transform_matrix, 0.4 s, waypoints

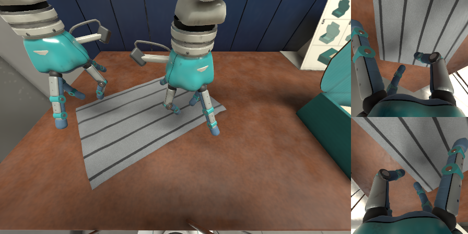R 341 -22 88, 2 1 -100, 60 -80 1, 30, tips 0 -22 123, 94 0 111, 0 22 123, -90 0 114. L 368 207 98, -1 0 -100, -1 -100 0, 30, tips 0 22 123, 96 0 109, 0 -22 123, -96 0 109. Base. Head 0 52. Camera 151 0 287, 62 0 -79, 0 -100 0
right matrix: 0.798 0.602 0.024 0.341 0.602 -0.798 0.011 -0.022 0.026 0.006 -1.000 0.088; gripper: 0.030; thumb: 0.000 -0.022 0.123; index: 0.094 0.000 0.111; middle: 0.000 0.022 0.123; ring: -0.090 0.000 0.114
left matrix: 1.000 -0.007 -0.011 0.368 -0.007 -1.000 0.004 0.207 -0.011 -0.004 -1.000 0.098; gripper: 0.030; thumb: 0.000 0.022 0.123; index: 0.096 0.000 0.109; middle: 0.000 -0.022 0.123; ring: -0.096 0.000 0.109
base: 0.000 0.000 0.000
head: 0.001 0.906

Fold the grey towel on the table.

right matrix: 0.820 0.573 0.010 0.321 0.573 -0.820 0.000 0.000 0.008 0.006 -1.000 0.073; index: 0.097 0.000 0.108; ring: -0.094 0.000 0.110
left matrix: 0.898 0.441 -0.006 0.472 0.441 -0.898 0.000 0.177 -0.006 -0.003 -1.000 0.083; index: 0.097 0.000 0.108
head: 0.001 0.905
